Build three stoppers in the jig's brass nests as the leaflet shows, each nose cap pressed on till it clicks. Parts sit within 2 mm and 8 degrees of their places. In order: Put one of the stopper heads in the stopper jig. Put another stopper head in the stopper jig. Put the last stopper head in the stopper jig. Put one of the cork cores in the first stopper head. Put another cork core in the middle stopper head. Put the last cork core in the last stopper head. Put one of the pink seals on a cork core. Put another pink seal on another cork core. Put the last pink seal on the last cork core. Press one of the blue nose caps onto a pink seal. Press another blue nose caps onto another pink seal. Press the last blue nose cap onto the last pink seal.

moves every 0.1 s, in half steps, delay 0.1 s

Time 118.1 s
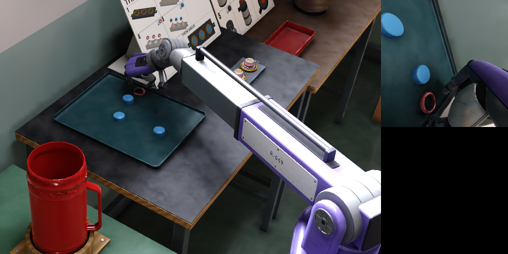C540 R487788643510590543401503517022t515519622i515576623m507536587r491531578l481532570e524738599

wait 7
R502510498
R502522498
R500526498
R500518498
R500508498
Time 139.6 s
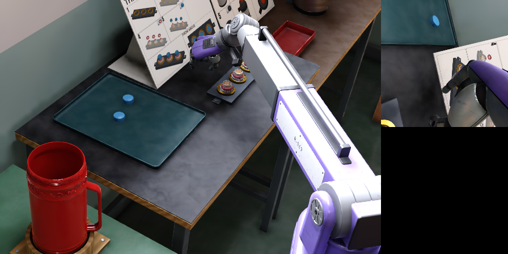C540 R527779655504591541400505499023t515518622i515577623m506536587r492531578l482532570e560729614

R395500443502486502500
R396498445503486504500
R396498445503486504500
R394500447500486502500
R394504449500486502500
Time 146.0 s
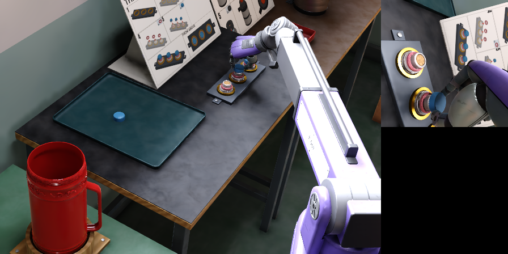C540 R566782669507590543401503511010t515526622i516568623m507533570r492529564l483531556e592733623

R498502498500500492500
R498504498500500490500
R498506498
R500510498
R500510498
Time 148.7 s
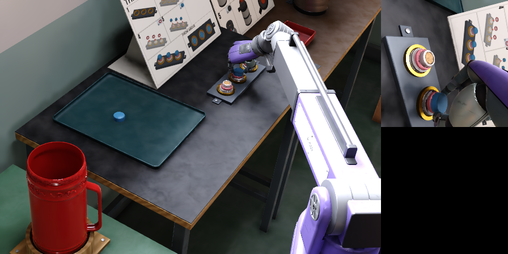C540 R566786669512589543401508511011t512525622i515570623m507533571r492529565l483531557e590735623

Rt500498500i500502500
Rt501492500i500507500m500500504r500500503l500499503
Rt502492500i500508500m500501505r499501507l499500505
R500496498t502495500i500505500m500502511r499501506l499501510
R500486498t502499500i500501500m500501506
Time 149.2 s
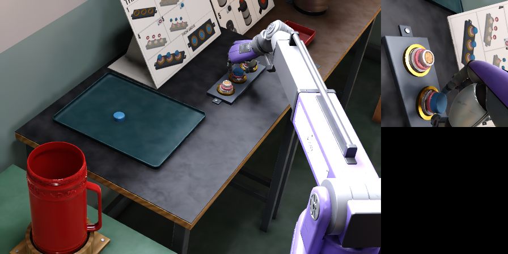C540 R566786669512589543401508511022t513518622i515577623m507533575r492529569l483531560e590735623

R495474495t501501500m500501504r500502507
R476466482500496500500m500501503r500500504
R453466466500494500500i500499500m500502504r500501503l500501502
R427476451498490502500m500501503r500501502l500501504
R411488440498488502500m499501503
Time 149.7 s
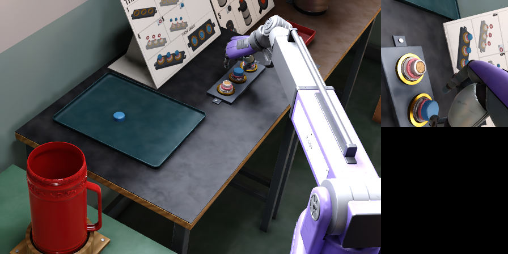C540 R559780665511590543401508508023t515518622i515577623m507535583r492531576l482532567e583730619

R402496435498486502500m499501503l500500503
R402498435500486502500
R404498435500488502500m500501502
R402498433498488502500
R402498435498486502500m500500501
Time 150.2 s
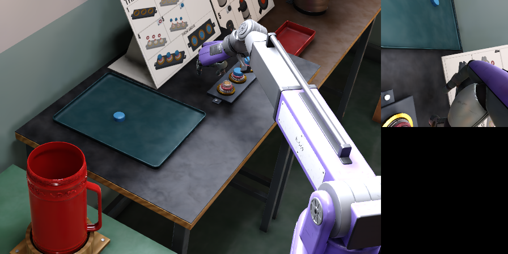C540 R533779648504590544400507496023t515518622i515577623m506536586r492532578l482532570e565729606

R402500437498486502500
R404500435498486502500
R404498435498486502500
R402498435498486502500
R402498435498486502500
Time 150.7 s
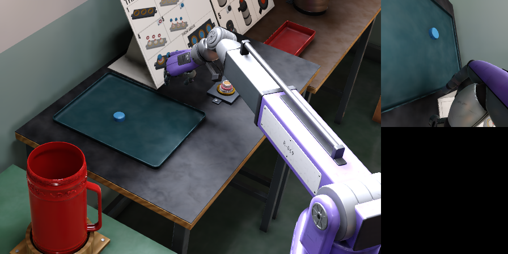C540 R510779633499590543401505485023t515518622i515577623m506536587r492532578l482532570e546730595

R404498435498488502500
R406500437500488502500
R404504435500486502500
R406510437498486502500
R421522448498488502500
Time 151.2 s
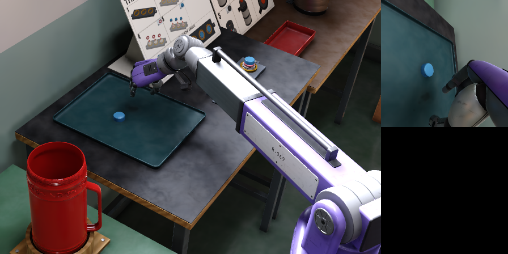C540 R484780616493590542404505473023t515518622i515577623m506536587r492532578l482532570e527731585

R441534460498490502500
R467536478
R486528489500496502500
R497514496500498502500
hold
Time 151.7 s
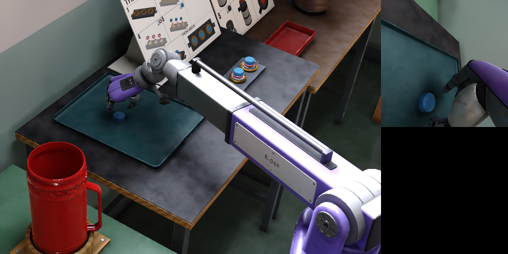C540 R475787610490590541405504469023t515518622i515577623m506536587r492532578l482532570e520737582

R502500500
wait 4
R502498500
hold
hold
R504512499
R504524501
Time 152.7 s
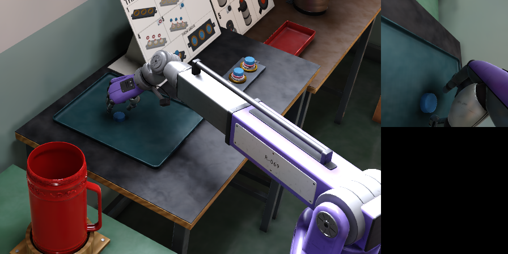C540 R475788610489591541405503468023t515518622i515577623m506536587r492532578l482532570e521738582

R502526502
R500518500
R502508498
R502502498
hold
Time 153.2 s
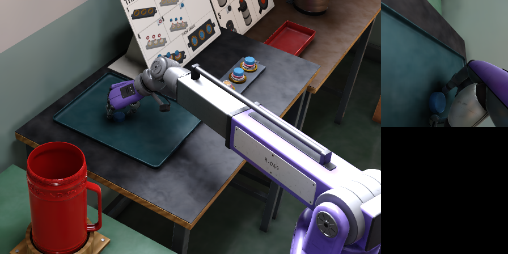C540 R475793611489591541405503468023t515518622i515577623m506536587r492532578l482532570e521742582

hold
R500500500t501503500i500496500
Rt501507500i500493500
Rt500510500i500490500
R502500500t500509500i500494500
Rt499500500
R502498500t501502499i501494499
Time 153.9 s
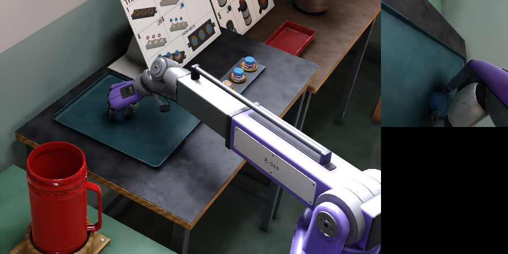C540 R475793611489591541405503468013t515525622i515570623m506536587r492532578l482532570e521742582

R502490498t501507497i501489498m500499496r500499496l501499497
R502478500t502512497i502487498m500498496l502499496
R511460504500502500500t501513496i501489498m500498496r500499496
R525444513500506500500m501498496r500499496l502499496
R552440527500510500500m501498496r500499496l501499496
